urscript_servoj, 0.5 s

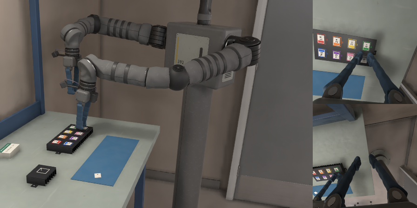R joints 105 66 -107 107 -117 103 -111, 488 -375 979, 0 0 -100, -87 -49 0, 28. L joints 74 -13 -74 50 97 -102 31, 590 -183 894, 8 -15 -99, -87 -49 0, 14. Camera 1305 779 1404, -74 -59 -32, -64 77 6
servoj([1.8370, 1.1495, -1.8711, 1.8655, -2.0450, 1.7938, -1.9417]) # right
rq_move(198) # right
servoj([1.2877, -0.2322, -1.2842, 0.8705, 1.6933, -1.7844, 0.5386]) # left
rq_move(227) # left

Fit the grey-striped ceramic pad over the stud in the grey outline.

servoj([1.2830, -0.2329, -1.2858, 0.8676, 1.6873, -1.7781, 0.5340]) # left
rq_move(200) # left
